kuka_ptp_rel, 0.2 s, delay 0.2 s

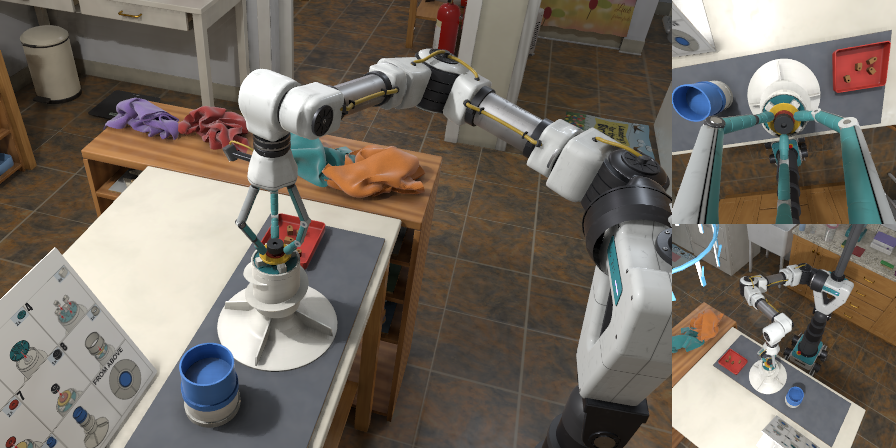R joints 101 33 -83 99 99 -101 -161, 599 -107 222, 0 0 -100, -68 -74 0, 35, tips 0 -24 199, 21 12 200, -21 12 200. Torso joints 349. Base. Camera 322 717 979, 15 -76 -63, -97 -23 4

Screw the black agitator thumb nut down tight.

PTP_REL {A1 0.15, A2 0.07, A3 -0.19, A4 0.10, A5 0.15, A6 0.15, A7 7.80}
GRIP(12.8)
SET_thumb({thumb_x 0.0, thumb_y 8.3, thumb_z 0.0})
SET_index({index_x -3.8, index_y -1.7, index_z 0.0})
SET_middle({middle_x 3.6, middle_y -2.0, middle_z -0.5})
